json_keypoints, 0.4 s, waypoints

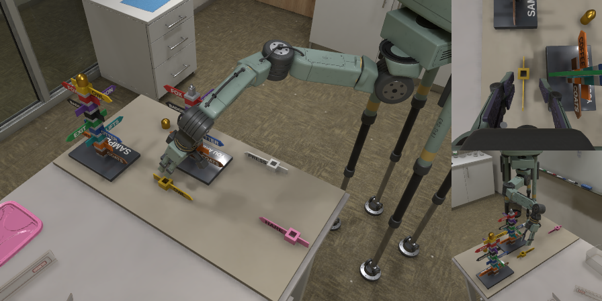R 913 -102 875, 20 -38 -90, -88 -48 0, 48. Base. Camera 1128 726 1802, -30 -63 -72, -90 43 0
{"arm": {"points": [888.6, -56.5, 983.5, 943.0, -86.1, 875.2, 883.2, -118.7, 875.6]}, "base": [0.0, 0.0, 0.000]}

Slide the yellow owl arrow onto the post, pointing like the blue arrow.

{"arm": {"points": [904.7, -70.5, 939.8, 960.1, -100.2, 832.1, 900.5, -133.1, 832.1]}}
